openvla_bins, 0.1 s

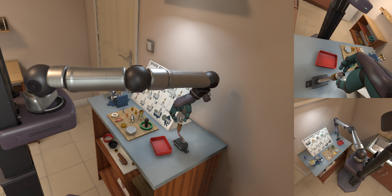R 163 103 968, 0 87 49, -100 -4 7, 27, tips 15 26 124, 24 68 125, 6 68 125, -10 40 66, -21 40 59. Base. Camera 713, 6 -87 -49

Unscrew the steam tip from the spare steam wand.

128 128 128 126 162 147 71 128 128 128 128 128 128 128 128 128 128 128 128 128 128 128 128 128 128
